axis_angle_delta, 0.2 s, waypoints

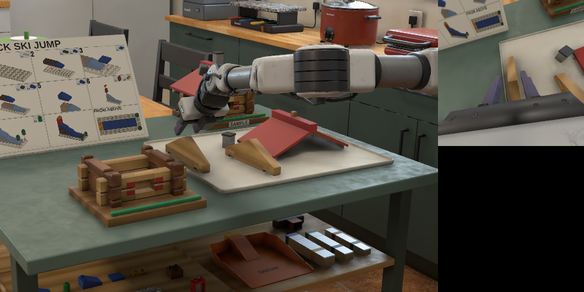R 864 154 91, 71 -24 -67, -32 -95 0, 40. Base. Camera -302 1371 545, 63 -72 -28, -75 -66 2

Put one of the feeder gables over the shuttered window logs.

position: 0.1 0.0 -1.4
